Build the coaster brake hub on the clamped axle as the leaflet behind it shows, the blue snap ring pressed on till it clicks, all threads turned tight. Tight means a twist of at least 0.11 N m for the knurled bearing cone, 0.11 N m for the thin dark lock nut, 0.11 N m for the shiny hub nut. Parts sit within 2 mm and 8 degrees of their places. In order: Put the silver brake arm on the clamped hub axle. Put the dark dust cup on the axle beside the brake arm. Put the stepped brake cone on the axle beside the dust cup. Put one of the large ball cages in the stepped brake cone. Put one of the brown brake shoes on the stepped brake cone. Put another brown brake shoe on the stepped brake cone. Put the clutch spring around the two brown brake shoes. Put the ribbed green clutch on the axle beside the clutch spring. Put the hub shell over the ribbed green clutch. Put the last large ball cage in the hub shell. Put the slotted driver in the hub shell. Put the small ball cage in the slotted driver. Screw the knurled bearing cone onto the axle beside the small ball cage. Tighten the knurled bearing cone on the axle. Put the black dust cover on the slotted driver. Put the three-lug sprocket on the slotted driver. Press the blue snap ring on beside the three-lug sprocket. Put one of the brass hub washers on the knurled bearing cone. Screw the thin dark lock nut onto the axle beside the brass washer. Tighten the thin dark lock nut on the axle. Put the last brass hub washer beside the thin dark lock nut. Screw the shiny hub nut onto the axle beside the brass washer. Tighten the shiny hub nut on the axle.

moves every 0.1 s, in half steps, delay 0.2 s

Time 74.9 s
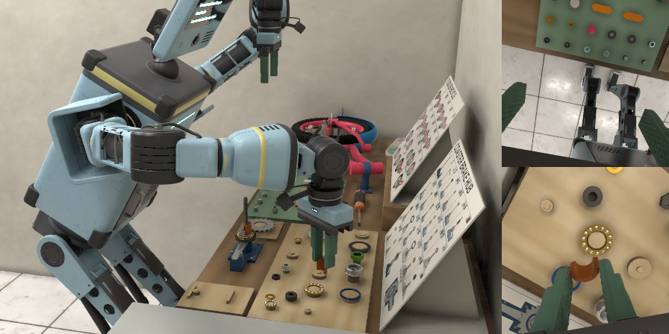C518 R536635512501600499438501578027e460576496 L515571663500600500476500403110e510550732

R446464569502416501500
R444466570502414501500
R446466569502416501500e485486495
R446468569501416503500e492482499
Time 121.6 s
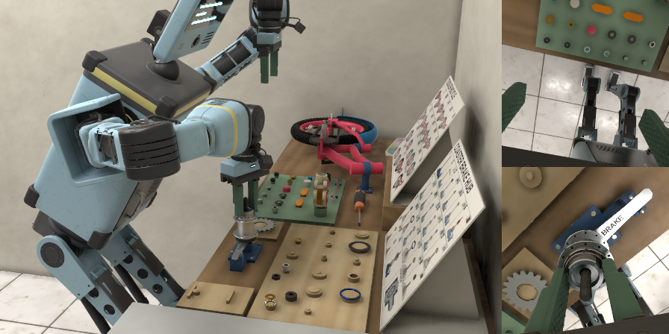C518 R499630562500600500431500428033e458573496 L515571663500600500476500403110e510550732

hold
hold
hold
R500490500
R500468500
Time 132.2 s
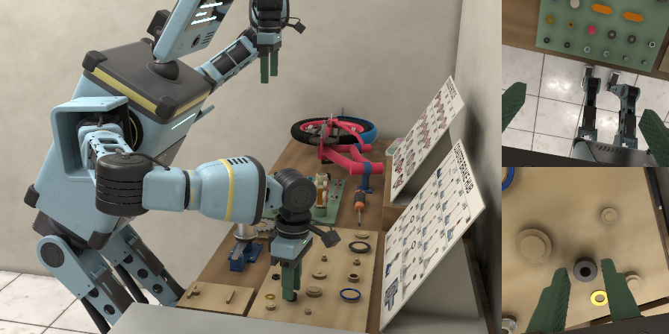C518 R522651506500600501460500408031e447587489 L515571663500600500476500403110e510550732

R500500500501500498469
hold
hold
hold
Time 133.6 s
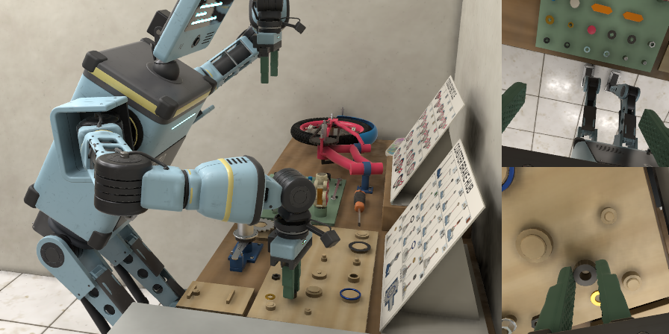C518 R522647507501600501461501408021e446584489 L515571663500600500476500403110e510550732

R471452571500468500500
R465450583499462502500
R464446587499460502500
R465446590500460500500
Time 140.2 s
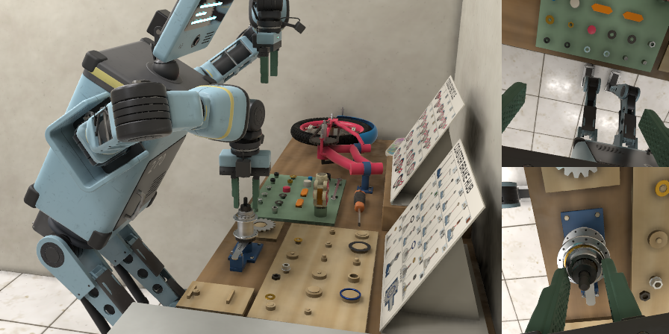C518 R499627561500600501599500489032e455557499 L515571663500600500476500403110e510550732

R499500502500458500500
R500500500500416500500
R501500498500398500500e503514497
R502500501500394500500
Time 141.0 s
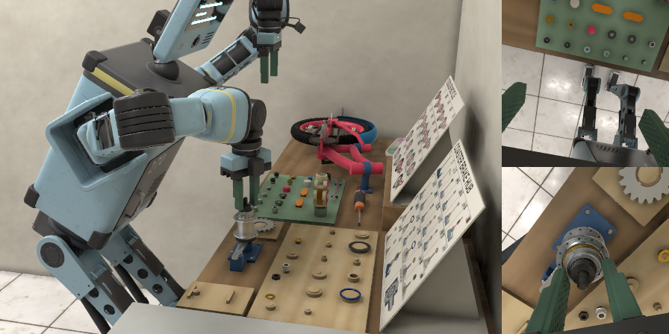C518 R499627562500600501570499571032e456561498 L515571663500600500476500403110e510550732

R500500500500394500500e501510496
R500500500500394500500
R500500500500394500500
R501502498500394500500e501512496
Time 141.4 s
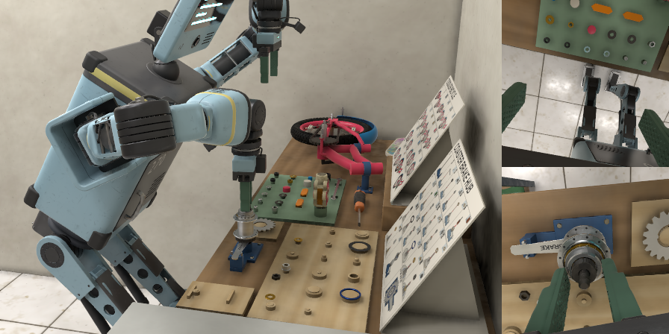C518 R499627562500600501500499600032e456564497 L515571663500600500476500403110e510550732

R501500498501394498500
R500500500501394498500
R499500502500394500500e503506499
R500500500500394500500
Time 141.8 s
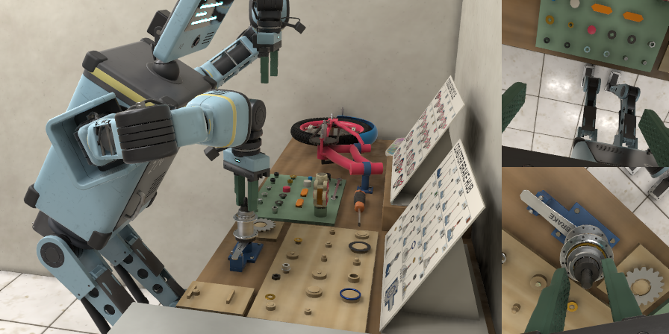C518 R499627562500600500429500570032e457566497 L515571663500600500476500403110e510550732

R500500500501394498500
R500500500500396500500
R500500500500394500500e504506501
R500500500500394500500
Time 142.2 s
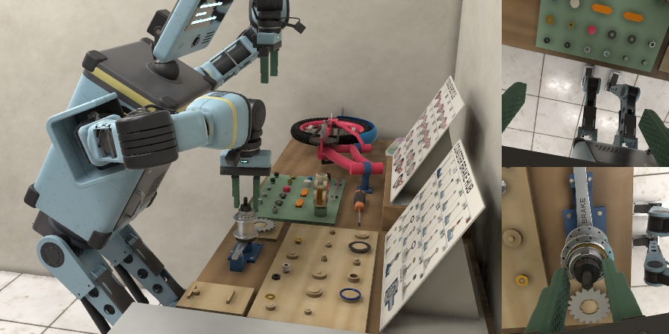C518 R499627562500600501401500490032e457570496 L515571663500600500476500403110e510550732

R500500500501394498500
R500500500501394498500e502508501
R500500500498394499500
R500500500498394499500
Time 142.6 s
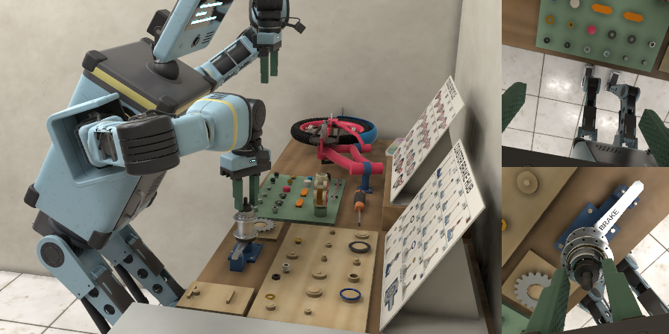C518 R499627562500600501437501422032e457571496 L515571663500600500476500403110e510550732

R500502500500394500500e501508498
R500500500500394500500
R500500500500394500500
R500500500500402500500
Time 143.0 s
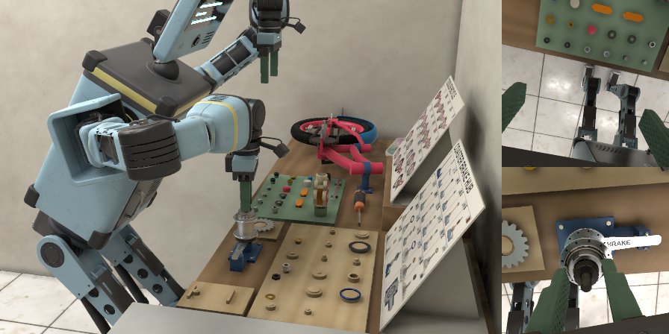C518 R499627562500600500501500400032e458573496 L515571663500600500476500403110e510550732

R500500500500438500500e500500500
hold
R500500500500496500500
R500500500500500500467
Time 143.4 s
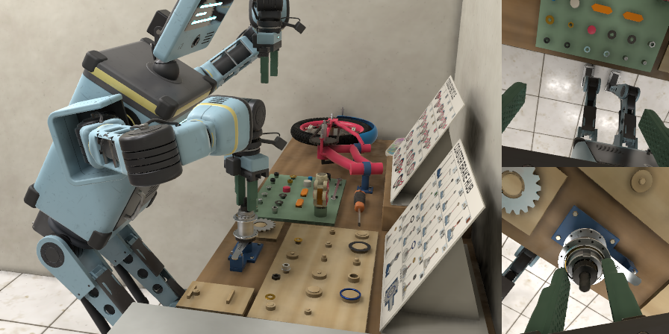C518 R499627562500600500562501422032e458574496 L515571663500600500476500403110e510550732

hold
hold
hold
R501500498500508500500
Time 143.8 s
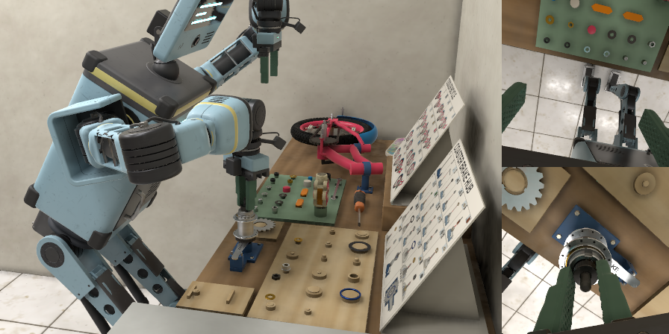C518 R499627562500600501562501422021e458574496 L515571663500600500476500403110e510550732

R501500498500544500500
R501500498500584500500
R500500500500604500500e497488501
R500500500500606500500
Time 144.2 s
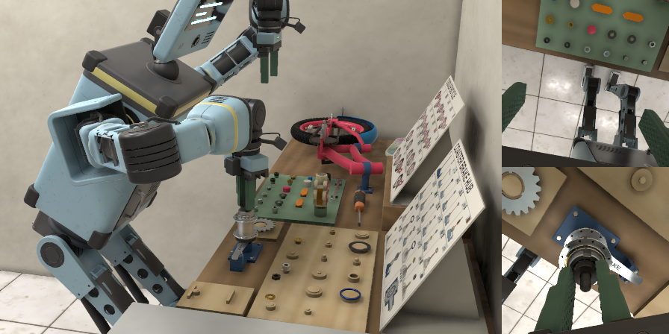C518 R499627562500600501544501410021e458574496 L515571663500600500476500403110e510550732

R500500500500606500500
R500500500499608502500e499488502
R500500500499606502500
R501500503500606500500
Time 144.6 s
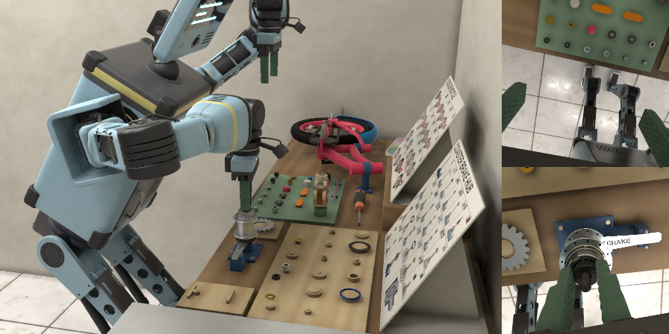C518 R499627562500600500477501403021e458573496 L515571663500600500476500403110e510550732

R501500503500608500500e499490502
R501500503500608500500
R501500503500606500500e499484504
R501500503502606501500
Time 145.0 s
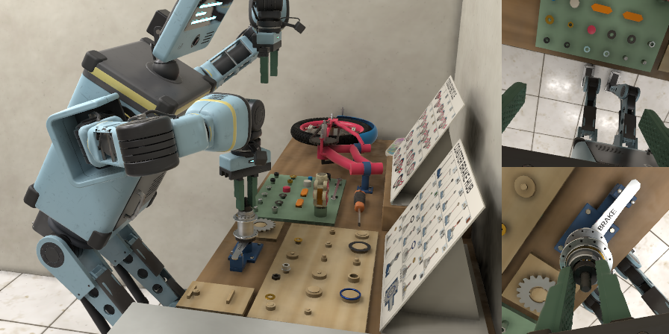C518 R499627561500600500410500457021e457570496 L515571663500600500476500403110e510550732

R503500503502608501500
R503500503502608501500e501490504
R503500503502606501500
R503500503500606500500e499484504
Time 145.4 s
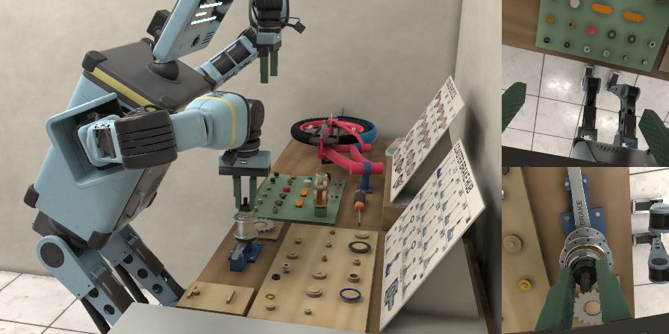C518 R498627561500600500403500525021e457568496 L515571663500600500476500403110e510550732

R505498504500608500500
R506498502502608501500
R506498502501606498500e499488504
R506498502501608498500
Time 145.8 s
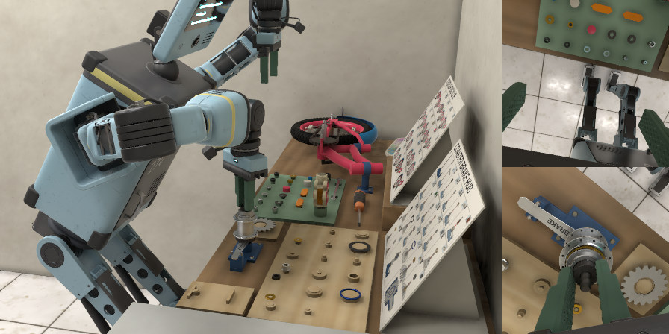C518 R498627561499600500450500586021e457565497 L515571663500600500476500403110e510550732

R506498502501608498500e497486503
R506498500500608500500
R506498500500606500500e498482506
R506498500500606500500
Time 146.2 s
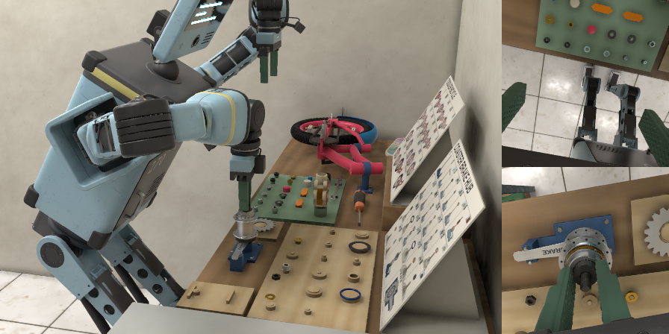C518 R498627562499600500536500593021e456562498 L515571663500600500476500403110e510550732

R504498499498608499500
R504498499498608499500e498482506
R504498499498606499500
R504498499500600500500
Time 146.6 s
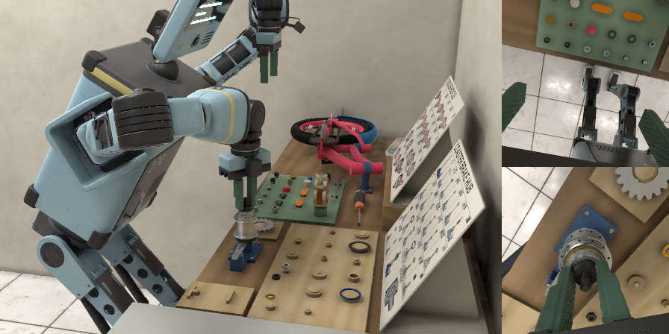C518 R498627562500600501592500540021e455559499 L515571663500600500476500403110e510550732

R504498499500564500500
hold
R503498499
hold
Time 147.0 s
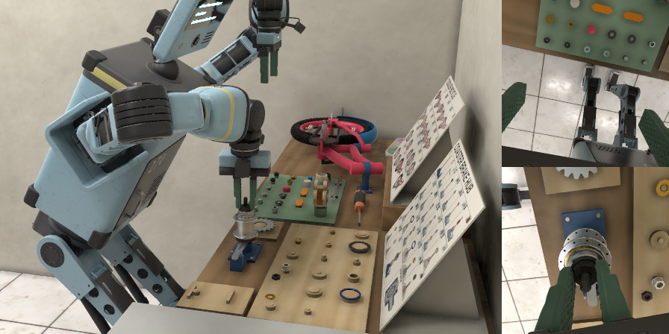C518 R499627562500600501599500485021e455558499 L515571663500600500476500403110e510550732

R503498499500500500511
hold
hold
hold
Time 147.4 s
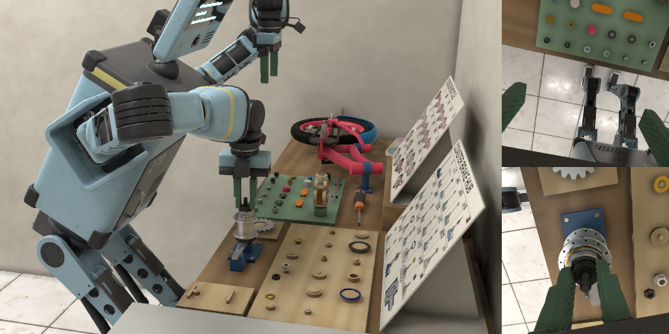C518 R499627562500600501599500483028e455558499 L515571663500600500476500403110e510550732

R500500500500492500500e499492504
R500500500500456500500
R500500500500416500500
R500500500500398500500
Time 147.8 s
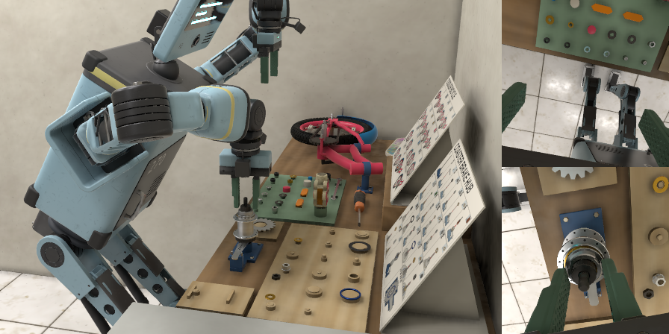C518 R499627562500600501599500489032e455557499 L515571663500600500476500403110e510550732

R500500500498394499500e505512497
R500500500501394498500
R500500500501394498500
R500502500500394500500e503512497
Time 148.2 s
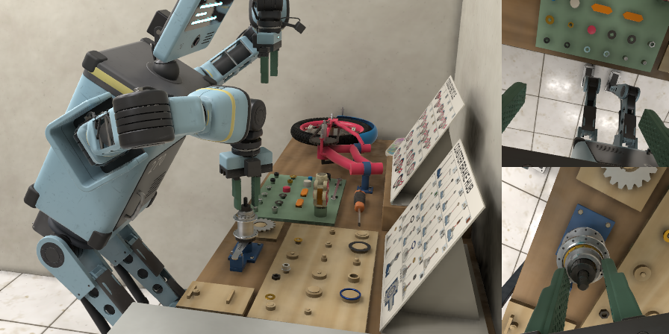C518 R499627562500600500586500551032e456560499 L515571663500600500476500403110e510550732

R500500500500394500500
R500500500500394500500
R500500500501394498500e499510496
R500500500501394498500
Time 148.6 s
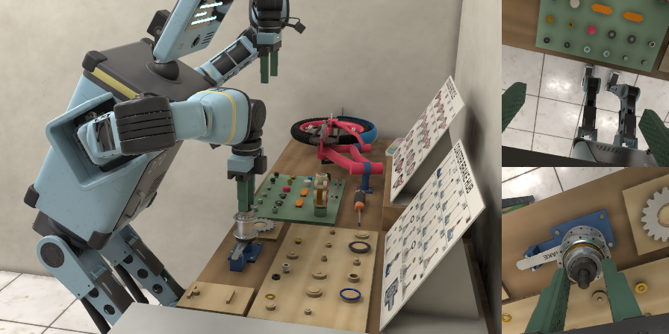C518 R499627562500600501524500597032e456563498 L515571663500600500476500403110e510550732

R500500500501394498500
R500500500500394500500e501510496
R500500500500394500500
R500500500499394497500
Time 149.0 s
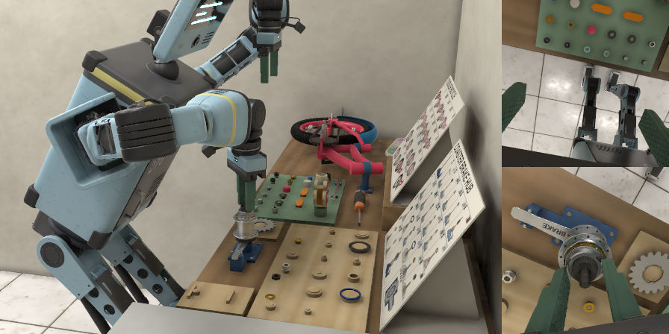C518 R499627562500600501441499580032e457566497 L515571663500600500476500403110e510550732

R500502500501394498500e501510498
R500500500500394500500
R500500500500396500500
R500500500500394500500e503510499
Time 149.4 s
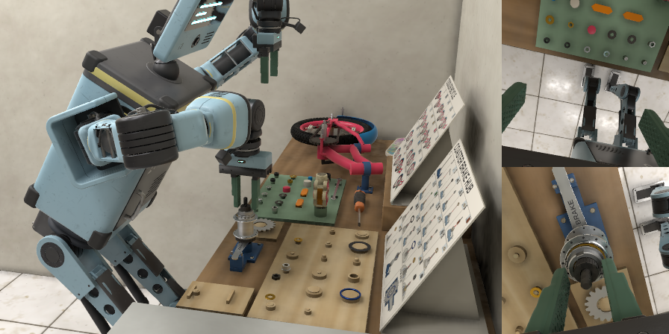C518 R499627562500600501403500524032e457568496 L515571663500600500476500403110e510550732

R501500498500394500500
R500500500501394498500e499506497
R500500500501394498500
R500500500498394499500
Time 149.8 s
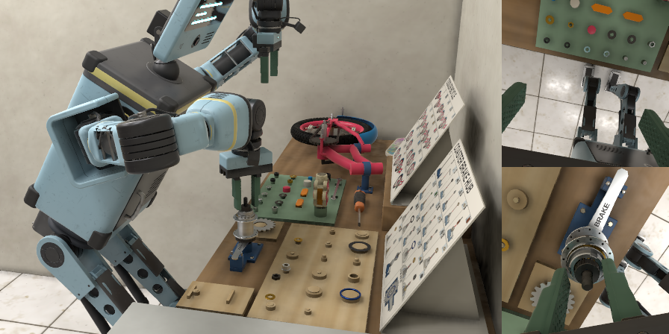C518 R499627562500600501414500449032e457570496 L515571663500600500476500403110e510550732

R500500500498394499500e503506499
R500500500500394500500
R500500500500394500500
R500502500500394500500e504510501
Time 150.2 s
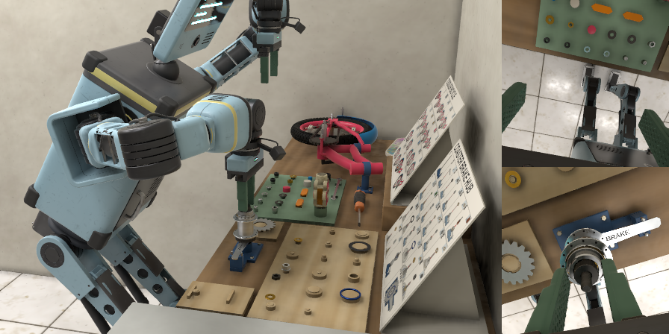C518 R499627562500600500485500401032e458573496 L515570663500600500476500403110e510550732

R500500500500402500500
R500500500500438500500
R500500500
hold
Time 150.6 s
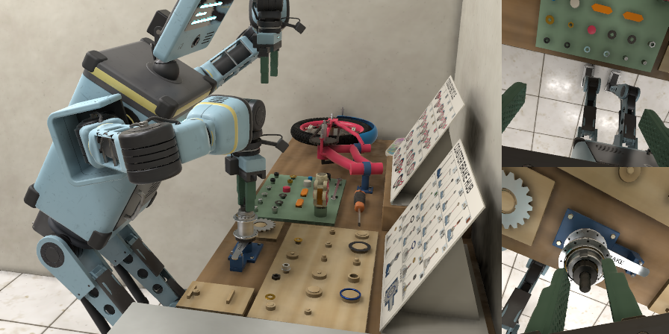C518 R499627562500600501550501413032e458574496 L515571663500600500476500403110e510550732

R500500500500500500468
hold
hold
hold
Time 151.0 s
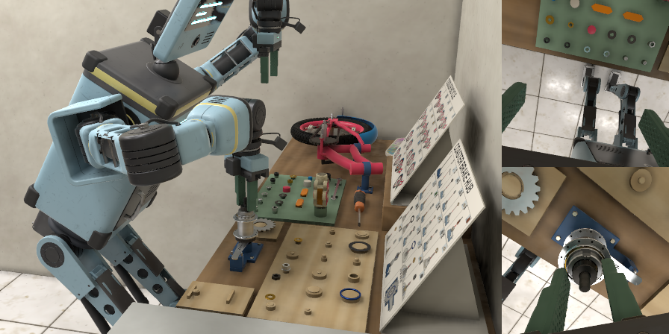C518 R499627562500600500558501419028e458575496 L515571663500600500476500403110e510550732

R501500498500508500500
R501500498500544500500
R501500498500582500500e497490501
R500500500500602500500
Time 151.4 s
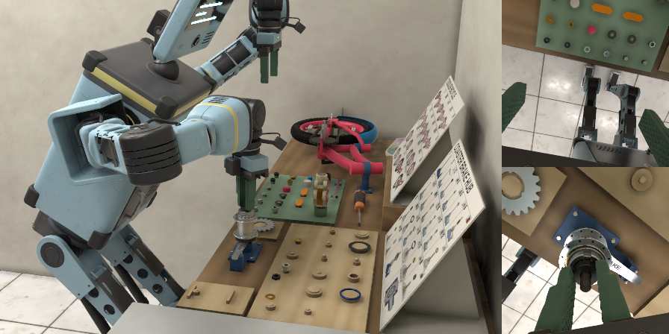C518 R499627562500600501557501418021e458575496 L515571663500600500476500403110e510550732

R500500500500606500500e497488501
R500500500500606500500
R500500500499606502500e499490502
R500500500499606502500
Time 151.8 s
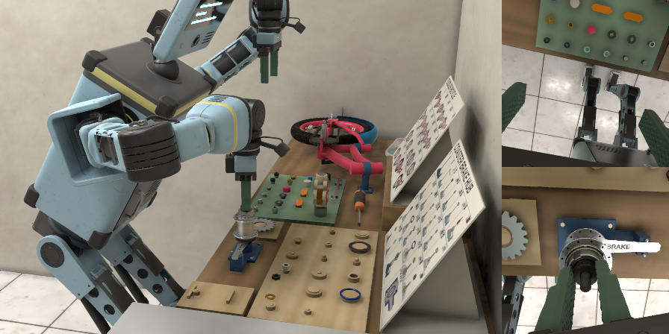C518 R499627562500600501482501402021e458573496 L515571663500600500476500403110e510550732

R501500503500606500500e499488502
R501500503500606500500
R501500503500606500500e501486504
R501500503502606501500
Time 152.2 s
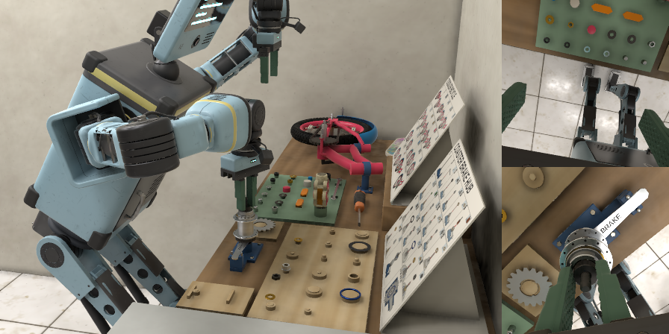C518 R499627561500600500424500435021e457571496 L515570663500600500476500403110e510550732

R503500503502606501500e499486504
R503500503502606501500
R503500503500606500500
R503498503500606500500e501488504
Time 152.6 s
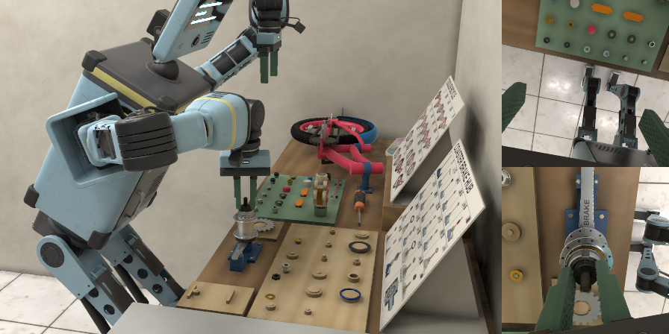C518 R499627561500600500400500508021e457568496 L515571663500600500476500403110e510550732

R505498504502606501500
R505498504503606499500e497486503
R506498502501606498500
R506498502500606500500
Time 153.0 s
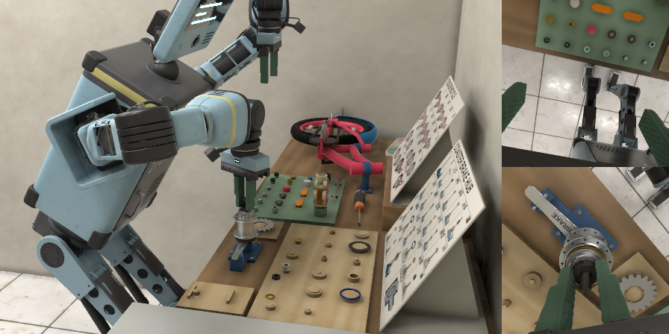C518 R498627561499600500435500576021e457566497 L515571663500600500476500403110e510550732

R506498502500606500500e499486504
R506498502501606498500
R506498500499606497500e496480505
R506498500498606499500
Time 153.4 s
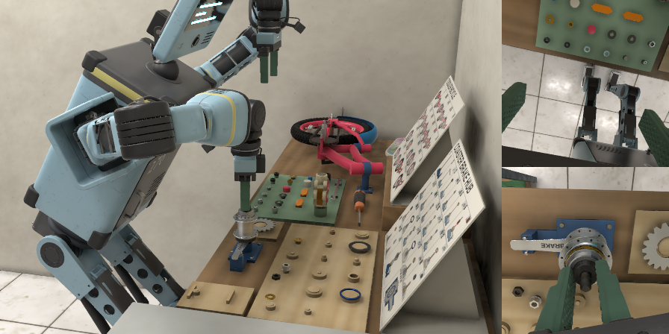C518 R498627562499600501518500598021e456563497 L515571663500600500476500403110e510550732

R506498500500606500500
R504498499500606500500e497486503
R504498499500606500500
R504498499498606499500
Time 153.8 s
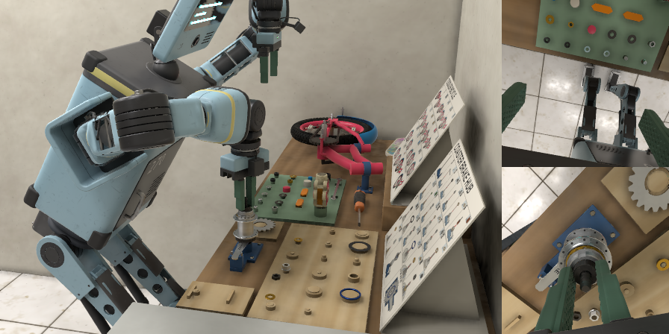C518 R498627562499600501582500557021e456560498 L515571663500600500476500403110e510550732

R504498499498598499500e498484506
R504498499500562500500
R503498499500524500500
hold
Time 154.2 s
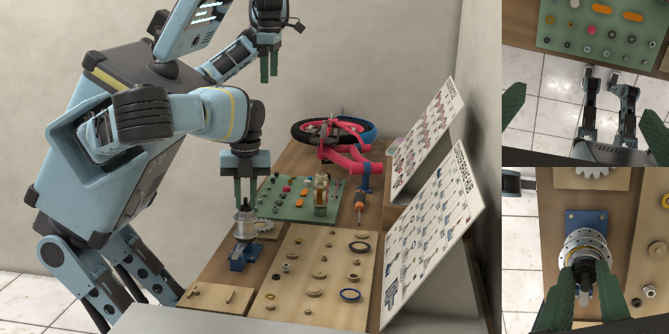C518 R499627562500600501599500488021e455558499 L515571663500600500476500403110e510550732

hold
R503498499500500500511
hold
hold
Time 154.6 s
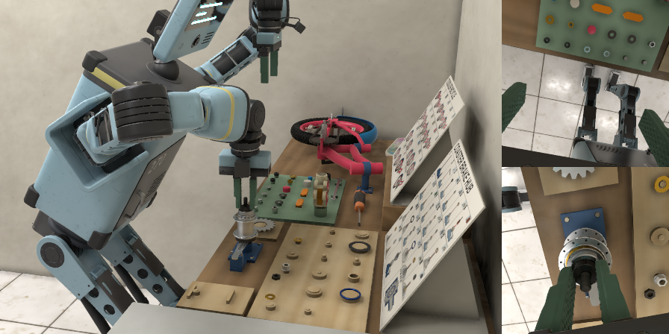C518 R499627562500600501599500484021e455557499 L515571663500600500476500403110e510550732

hold
R500500500500492500500
R500500500500456500500
R500500500500416500500e501508496
